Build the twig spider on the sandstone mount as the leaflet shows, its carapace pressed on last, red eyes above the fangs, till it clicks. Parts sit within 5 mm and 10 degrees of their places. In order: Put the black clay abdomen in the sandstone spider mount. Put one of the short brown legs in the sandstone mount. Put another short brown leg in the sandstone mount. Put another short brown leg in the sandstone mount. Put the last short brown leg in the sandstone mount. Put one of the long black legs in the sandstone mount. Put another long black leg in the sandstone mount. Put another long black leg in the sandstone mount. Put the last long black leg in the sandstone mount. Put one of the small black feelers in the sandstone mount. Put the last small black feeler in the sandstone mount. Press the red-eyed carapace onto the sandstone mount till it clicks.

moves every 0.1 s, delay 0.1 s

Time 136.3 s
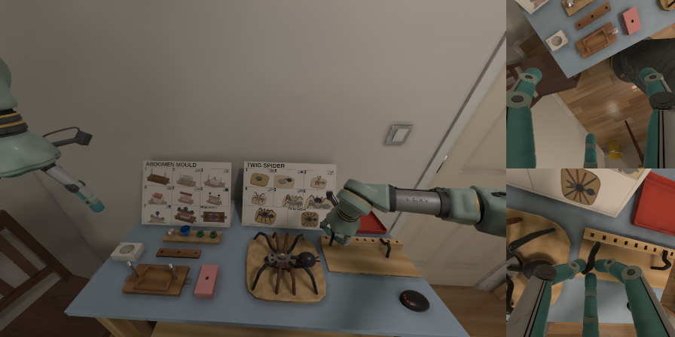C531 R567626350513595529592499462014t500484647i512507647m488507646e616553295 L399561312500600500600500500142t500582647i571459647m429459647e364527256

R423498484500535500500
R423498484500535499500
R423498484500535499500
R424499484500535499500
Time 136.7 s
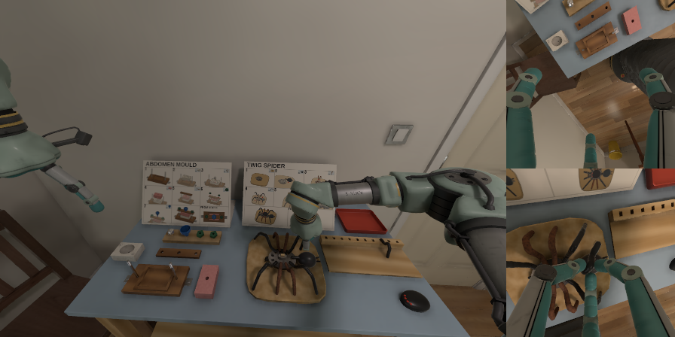C531 R540626344524595521568499427014t500484647i512507647m488507646e591553312 L399561312500600500600500500142t500582647i571459647m429459647e364527256

R428500485500533500500
R436504486500530500500
R451514489500523500500
R468524492501515500500
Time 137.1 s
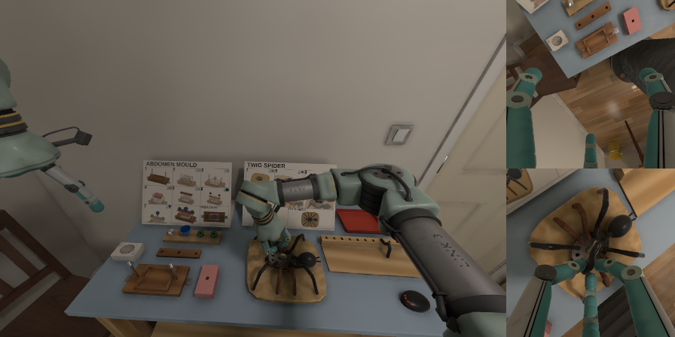C531 R515627338532594509534498406014t500484647i512507647m488507646e564556320 L400561312500600500600500500142t500582647i571459647m429459647e365527256

R484528496501508500500
R495524498
R500514499
hold
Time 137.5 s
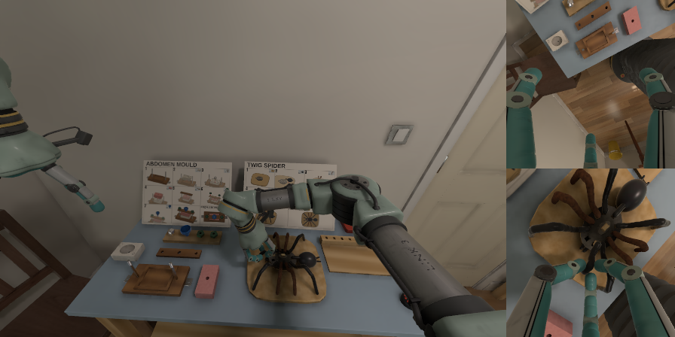C531 R506635336533594505520498402014t500484647i512507647m488507646e554564321 L400561312500600500600500500142t500582647i571459647m429459647e365527256

R501500499
hold
hold
hold
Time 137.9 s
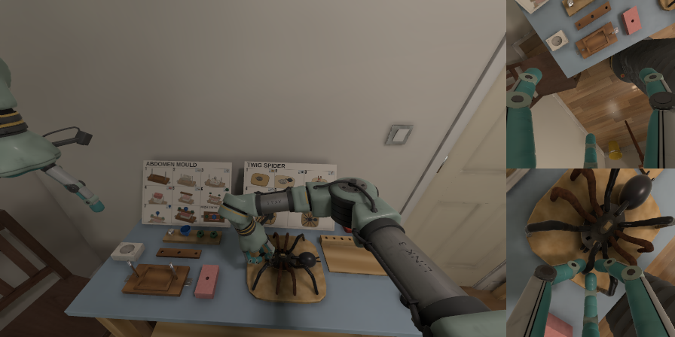C531 R506637336533594505520498402014t500484647i512507647m488507646e554565321 L400561312500600500600500500142t500582647i571459647m429459647e365527256

hold
R502499499
hold
R502499499
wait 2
R501499499499500501500
R501499499498499501500
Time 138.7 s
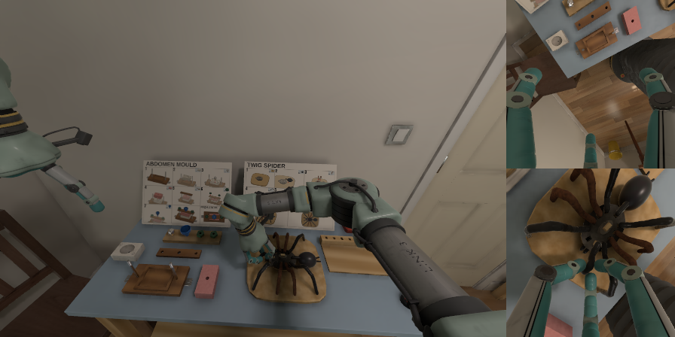C531 R506637336533594505520498402014t500484647i512507647m488507646e554565321 L400561312500600500600500500142t500582647i571459647m429459647e365527256

R501499499497499501500
R500499498496498501500
R500499498495498501500
R500499498495498502500
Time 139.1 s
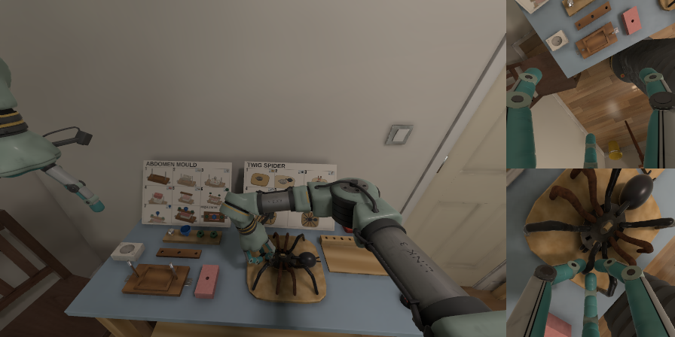C531 R506637336532595503521495402014t500484647i512507647m488507646e555566321 L400561312500600500600500500142t500582647i571459647m429459647e365527256

R500500499
R501501499
R501503499
R501505499
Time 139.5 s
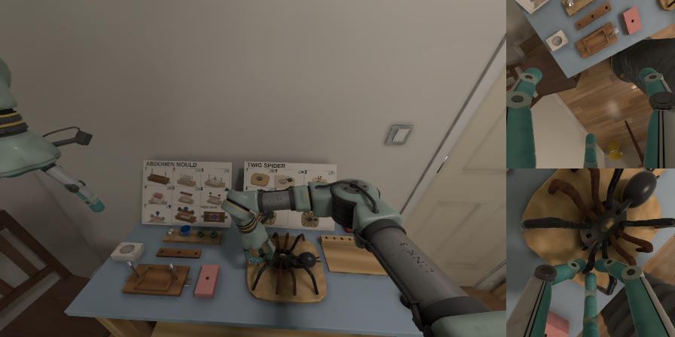C531 R506638336531595499523491403014t500484647i512507647m488507646e555566321 L400561312500600500600500500142t500582647i571459647m429459647e365527256

R501506499
R501505499
hold
hold
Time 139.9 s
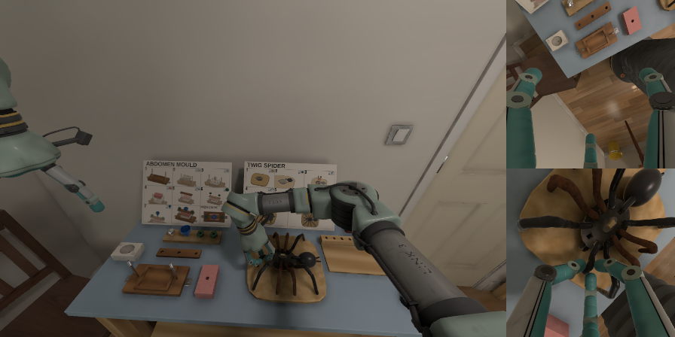C531 R506640336531595499523491403014t500484647i512507647m488507646e555568321 L400561312500600500600500500142t500582647i571459647m429459647e365527256

hold
R501500498
R501502498500499501500
R501503498500499502500
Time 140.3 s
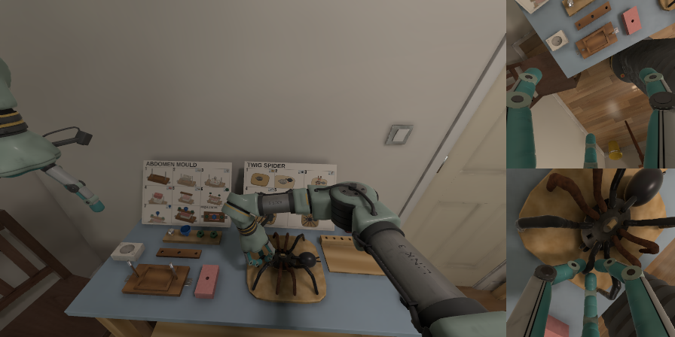C531 R506640336531595499523491403014t500484647i512507647m488507646e555568321 L400561312500600500600500500142t500582647i571459647m429459647e365527256

R501502499500499502500
R501501499
R501500499
hold
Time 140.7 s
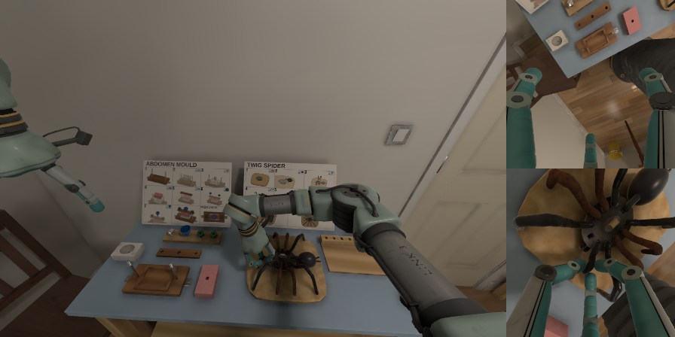C531 R506641336529596499524492403014t500484647i513508647m488507646e556569321 L400561312500600500600500500142t500582647i571459647m429459647e365527256

hold
R501500499500500501500
R502500499500500502500
R502501499500500503500
R502501499500500503500i499498499
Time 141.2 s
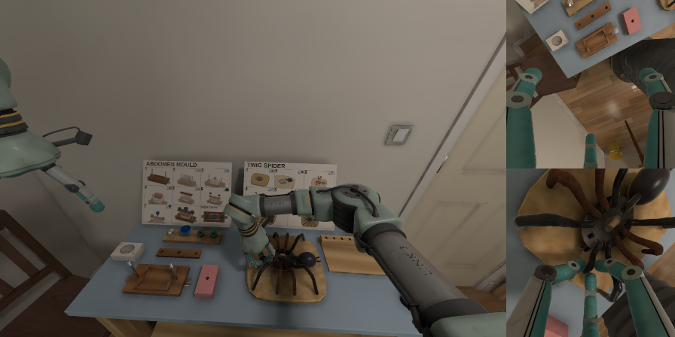C531 R506642336528596499524492403014t500484647i513508647m488507646e556569321 L400561312500600500600500500142t500582647i571459647m429459647e365527256

Rt500501500i500499500
Rt500499500i501500500m499500500
R501500499500500501500t500498500i502501500m498501500
Rt500497500i503502500m497502500
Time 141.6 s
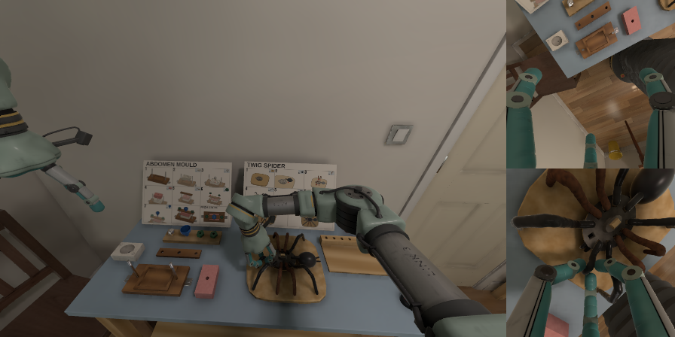C531 R506642336526597499524492403015t500483647i513508647m488507646e558570321 L400561312500600500600500500142t500582647i571459647m429459647e365527256

Rt500496500i504502500m496503500
Rt500493500i508504500m493504500
Rm493504501
hold
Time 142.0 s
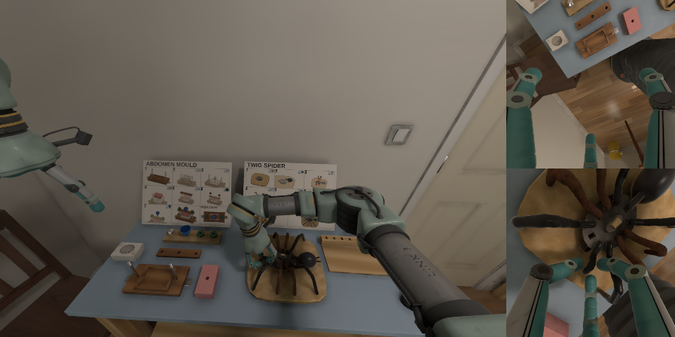C531 R506642336525597499524493403025t500478647i517510647m484510646e559570320 L400561312500600500600500500142t500582647i571459647m429459647e365527256

Ri502501500
hold
R501497498
R502495497
R502487497
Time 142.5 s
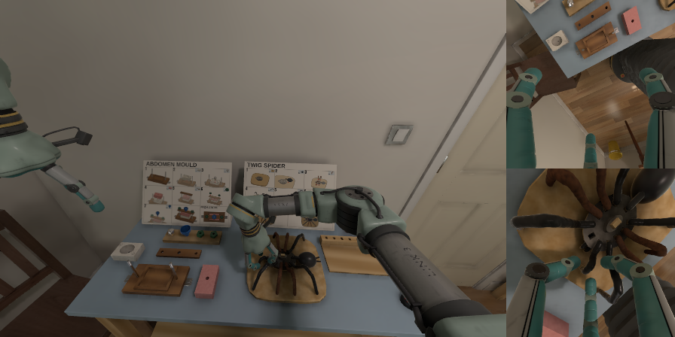C531 R506642336525597499525493403034t500475647i522512647m479513647e559570320 L400561312500600500600500500142t500582647i571459647m429459647e365527256

R502479498
R506465500501500500500
R514458500501499500500t500505500i496498500m504497500
R531463503503498501500t500506500
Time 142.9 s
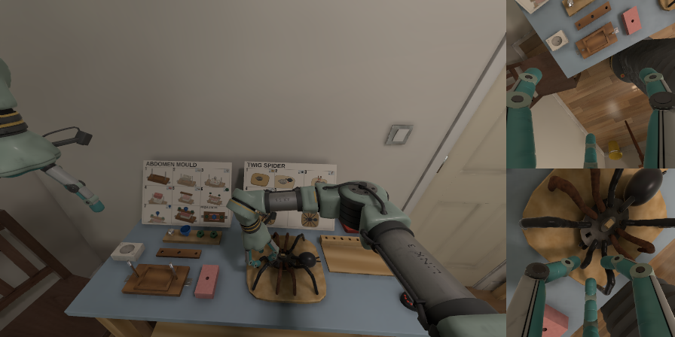C531 R507636335525597499525493403034t500475647i522512647m479513647e560566321 L400561312500600500600500500142t500582647i571459647m429459647e365527256

R549477504503497502500t500503500i498499500m502499500e550487492
R568492507504496503500t500503499i496498499m504498499
R580501508505495504500t500501500i498499500m501499500
R585505509506495504500t500501500
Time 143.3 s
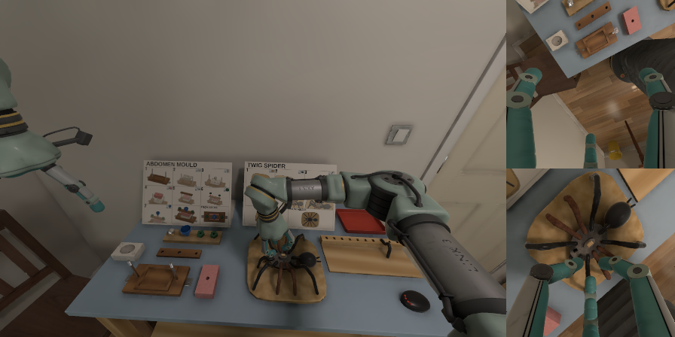C531 R521627338523597504528497404026t500480647i518511647m482510647e576559318 L400561312500600500600500500142t500582647i571459647m429459647e365527256

R586506508506495504500
R585506508506495503500
R585506508506494503500
R585506509506494503500
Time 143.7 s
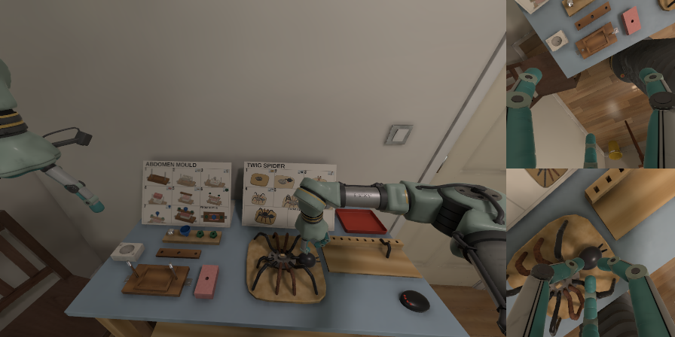C531 R550629342517598512534505406023t500480647i517510647m483510647e603560306 L399561312500600500600500500142t500582647i571459647m429459647e364527256

R586505509506495504500
R587506509506495504500
R587505509506495504500
R586506509506495504500
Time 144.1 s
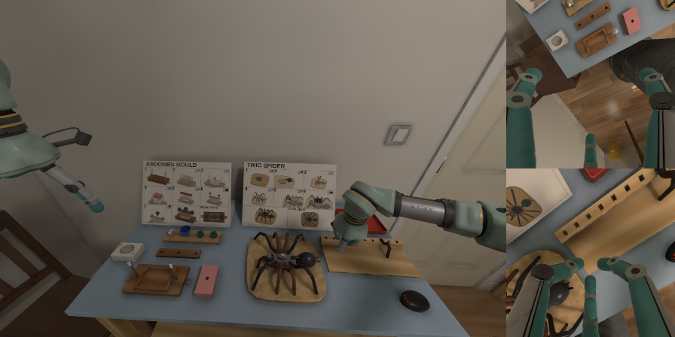C531 R580631346512597520540514409023t500480647i517510647m483509647e624562287 L399561312500600500600500500142t500582647i571459647m429459647e364527256

R585505509506495504500
R581505509506495504500
R574504508506495504500
R557503505
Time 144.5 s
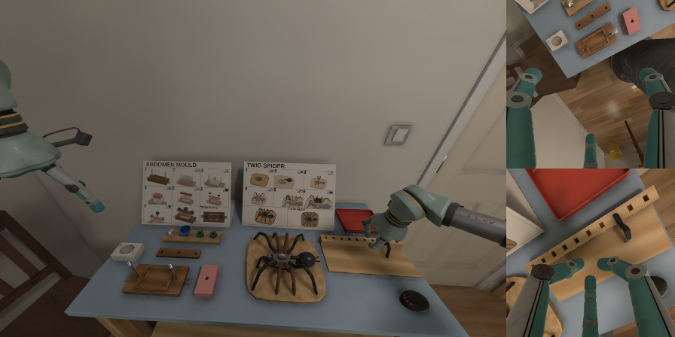C531 R609634350505596527544522413023t500481647i517510647m483509647e635564271 L399561312500600500600500500142t500582647i571459647m429459647e364527256

R539501503503498502500
R519500502
R508499500
hold
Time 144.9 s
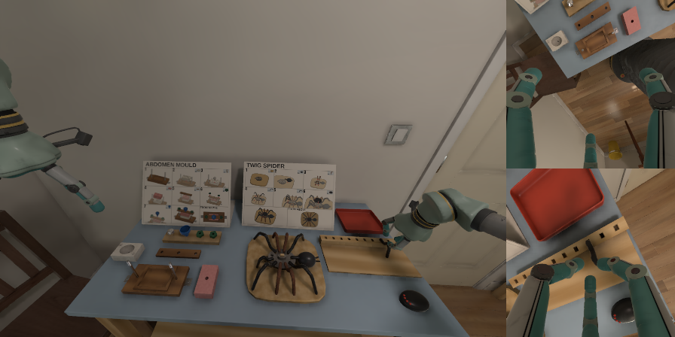C531 R626635352501595530546526415023t500481647i517510647m483509647e637566265 L399561312500600500600500500142t500582647i571459647m429459647e364527256

hold
hold
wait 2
R498498499
hold
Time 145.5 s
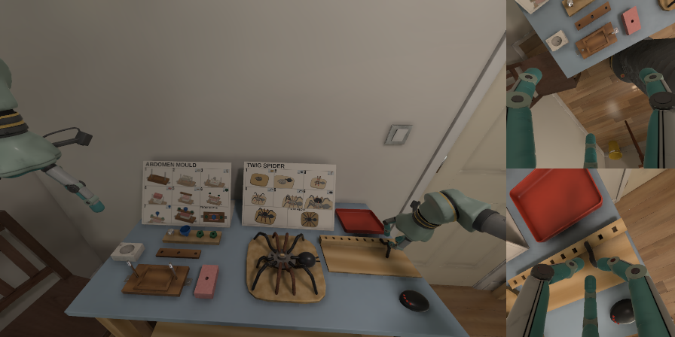C531 R626635352501595531546527415023t500481647i517510647m483509647e637566265 L399561312500600500600500500142t500582647i571459647m429459647e364527256

hold
R498499500
hold
R499499499
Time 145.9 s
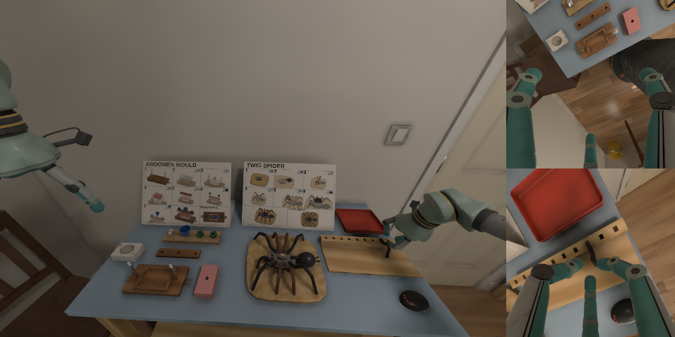C531 R625635352501595531546527416023t500480647i517510647m483509647e637566265 L399561312500600500600500500142t500582647i571459647m429459647e364527256

hold
R500500498
R500503499
R500508499
R500513498501500499500
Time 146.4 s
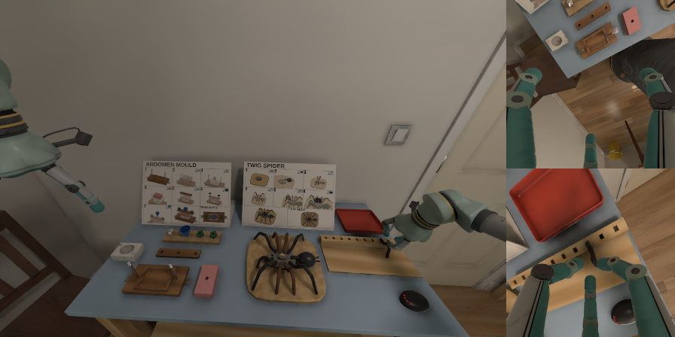C531 R626636352501595531546527416023t500481647i517510647m483509647e637566265 L399561312500600500600500500142t500582647i571459647m429459647e364527256

R500516498
R500516498
R500514499
R500511499
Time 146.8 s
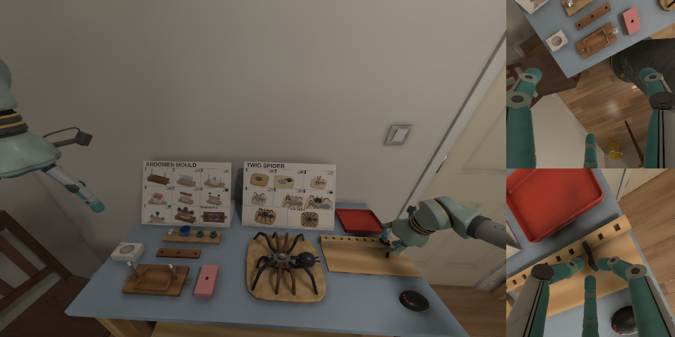C531 R626642352502595531547527416023t500481647i517510647m483509647e637568266 L399561312500600500600500500142t500582647i571459647m429459647e364527256

R499506499
R499502499
hold
hold
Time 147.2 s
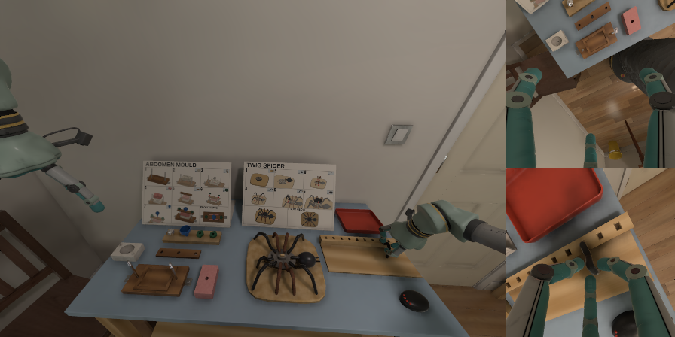C531 R626644352502595531547527416023t500481647i517510647m483509647e636569266 L399561312500600500600500500142t500582647i571459647m429459647e364527256

Rt500505500i496497500m505497500
hold
Rt500506500i495497500m506497500
Rt500506500i497499500m506497500
Rt500503499i496498498m504498498
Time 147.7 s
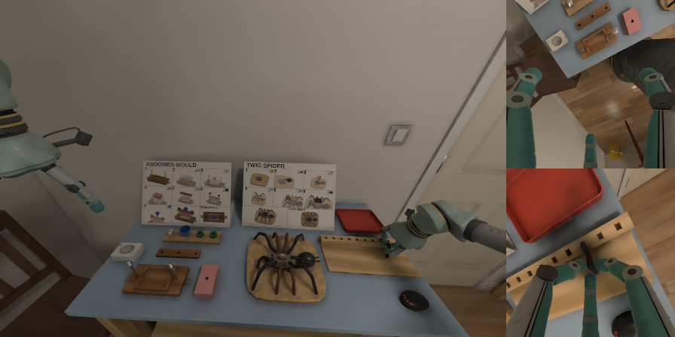C531 R626644352502595531547527416015t500485647i514508647m487507648e636569266 L399561312500600500600500500142t500582647i571459647m429459647e364527256

hold
R500498499m502500497
R500495499m501502499
R500490499
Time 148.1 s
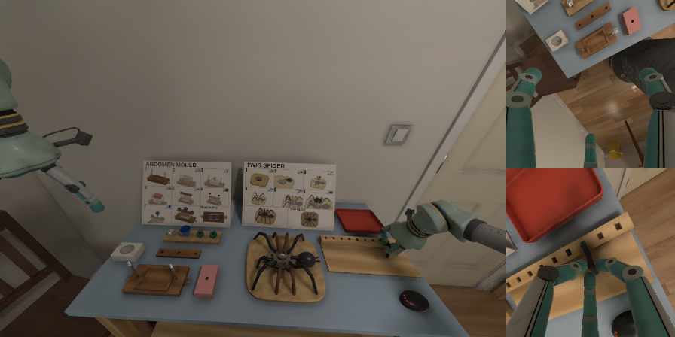C531 R626644352502595531547527416013t500486647i514508647m488505646e636569266 L399561312500600500600500500142t500582647i571459647m429459647e364527256

R500484499
R500476499
R500465499t500501499i497496498
R500460499
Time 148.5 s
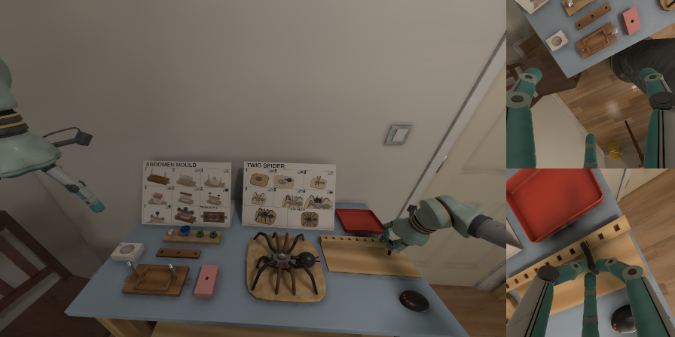C531 R626638352502595531547527416013t500486647i514509647m488506646e637568265 L399561312500600500600500500142t500582647i571459647m429459647e364527256

R499463499
R499474499
hold
hold
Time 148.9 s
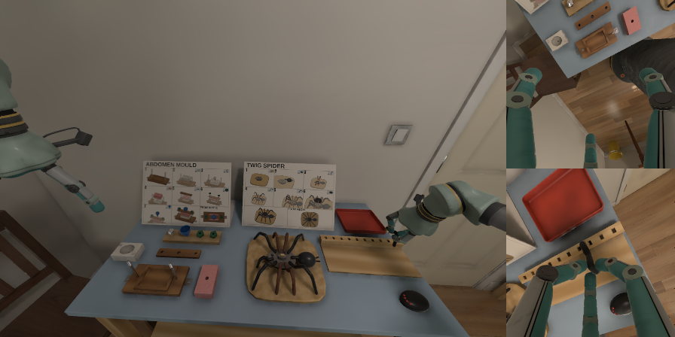C531 R626627352502595532547527416013t500486647i514508647m488506646e638564264 L399561312500600500600500500142t500582647i571459647m429459647e364527256

hold
R493498499500503500500
R483498498500507500500
R466498498500514500500e495497513
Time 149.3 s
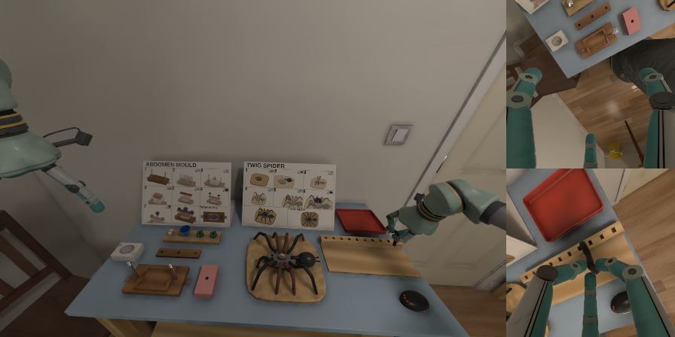C531 R625627352502595531545527415013t500486647i514508647m488506646e638563264 L399561312500600500600500500142t500582647i571459647m429459647e364527256

R451498498500520500500e491496521
R436498498500526500500
R428498497500530500500
R424498497500532500500
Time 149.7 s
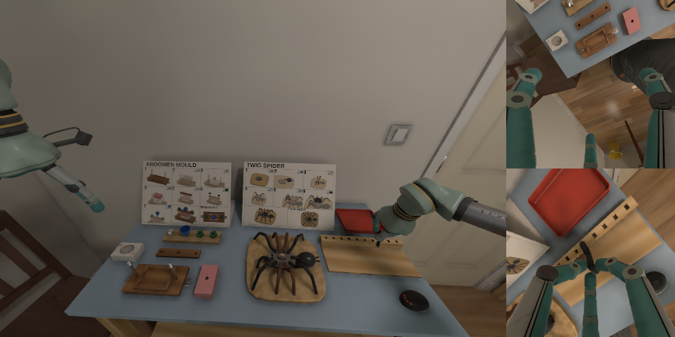C531 R607627351510595530523527406013t500486647i514508647m488506646e635562270 L399561312500600500600500500142t500582647i571459647m429459647e364527256

R424498497500533500500
R424498498499533500500
R425498498499533501500
R424498497500533501500
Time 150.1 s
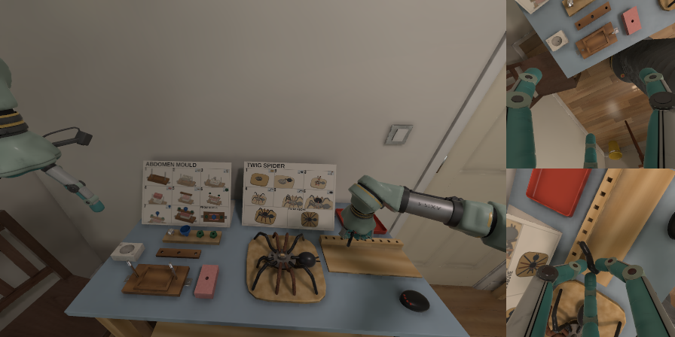C531 R581626350521595523485526405013t500486647i514508647m488506646e624562288 L399561312500600500600500500142t500582647i571459647m429459647e364527256

R425499497500533500500
R425499497500533500500
R425498498500533500500
R425498498500533501500e427499537 Le501499502
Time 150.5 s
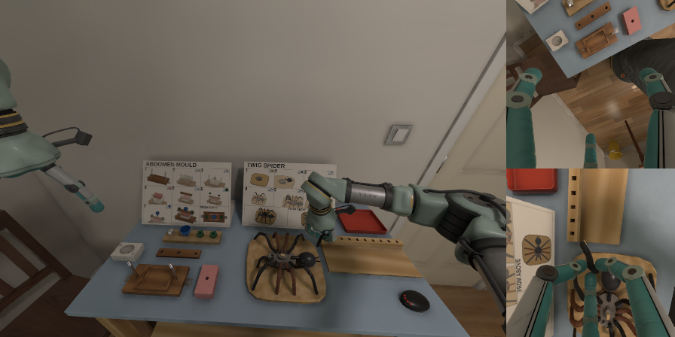C531 R555626349528595513449526418013t500486647i514508647m488506646e603563306 L399561312500600500600500500142t500582647i571459647m429459647e364527256

R425498498500533501500e424499532
R426498497500533500500
R427498497500532500500e425500519
R432501497500530501500
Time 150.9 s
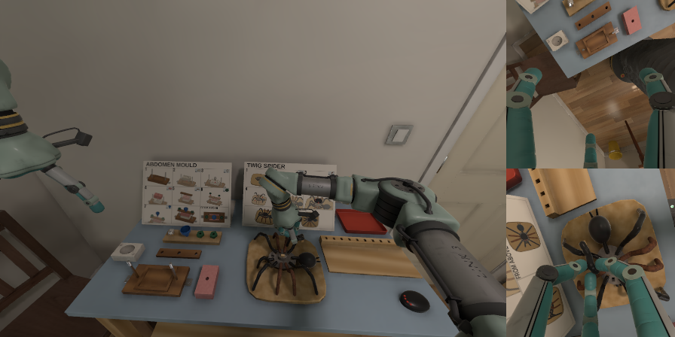C531 R528626348531595501421526445013t500486647i514508647m488506646e578563318 L399561312500600500600500500142t500582647i571459647m429459647e364527256

R440505498501526501500
R456515498501520501500
R472525498501513501500
R487528498
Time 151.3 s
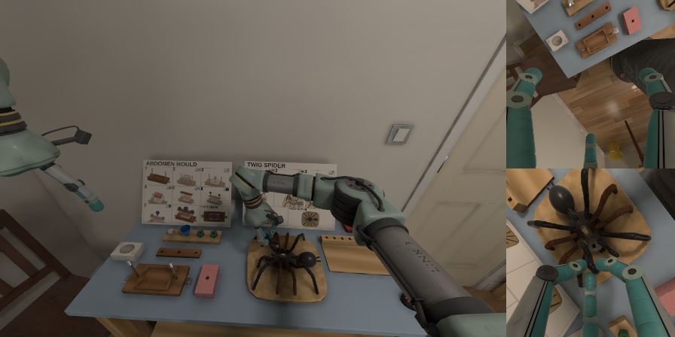C531 R508629347529595492408526471013t500486647i514508647m488506646e556565321 L400560312500600500600500500142t500582647i571459647m429459647e365526256

R496522499i496498498m501500500
R500512499500500500500
R501505499500500500500
hold
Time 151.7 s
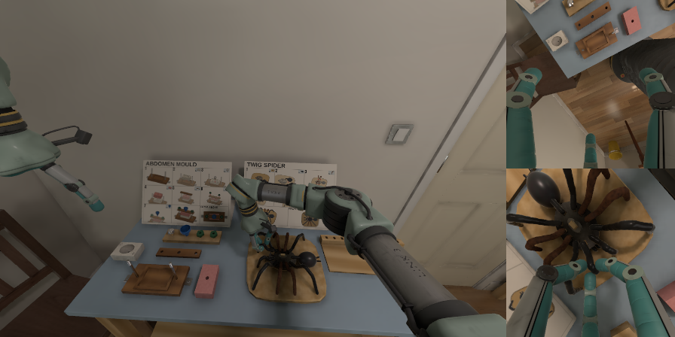C531 R506636347529595491407526475013t500486646i514508647m488506646e552571320 L400560312500600500600500500142t500582647i571459647m429459647e365526256

hold
hold
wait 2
R502499498
R503499498
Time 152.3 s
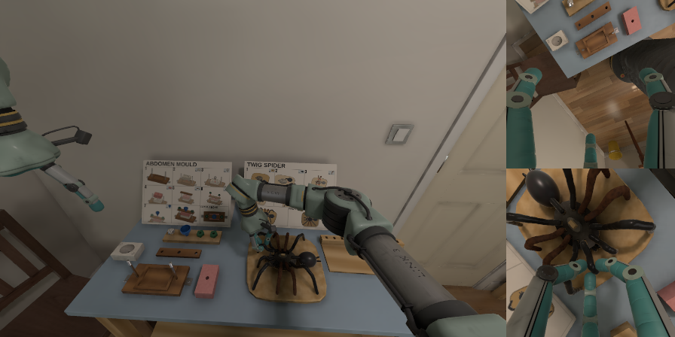C531 R506637347529595491407526475013t500486646i514508647m488506646e552572320 L400560312500600500600500500142t500582647i571459647m429459647e365526256

hold
hold
hold
R501499499501500501500
R501500499501499502500
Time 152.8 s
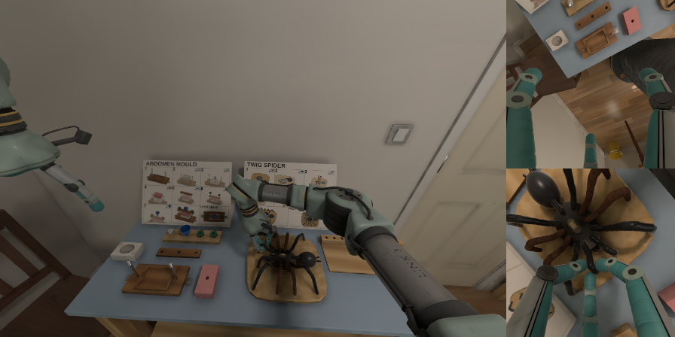C531 R506637347529595491407526475013t500486646i514508647m488506646e552572320 L400560312500600500600500500142t500582647i571459647m429459647e365526256

R502500499502499503500
R502501499502498504500
hold
R501502499
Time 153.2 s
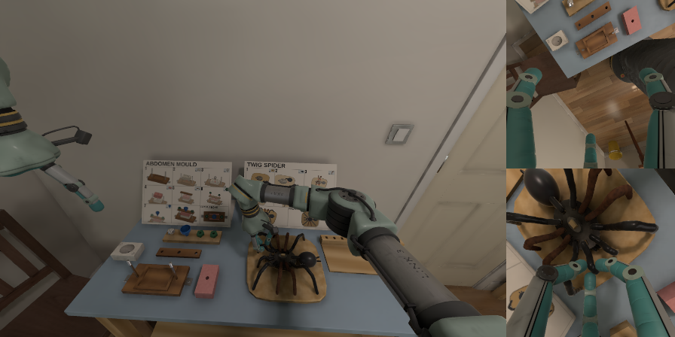C531 R507637347526596493406523474013t500486646i514508647m488506646e555573320 L400560312500600500600500500142t500582647i571459647m429459647e365526256

R500503499
R501506499
R501506499
R501505499
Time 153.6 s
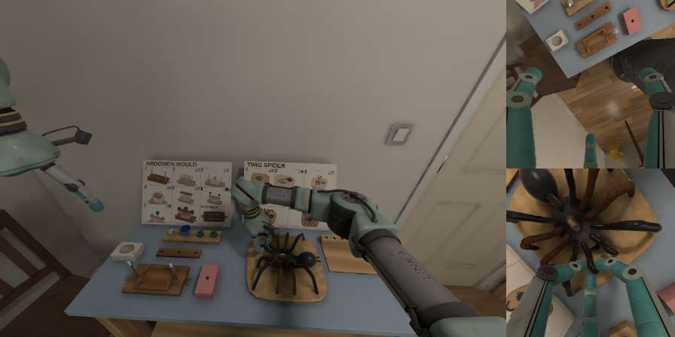C531 R506639347525597494406522473013t500486646i514508647m488506646e555574320 L400560312500600500600500500142t500582647i571459647m429459647e365526256

hold
hold
hold
R501500499500500501500
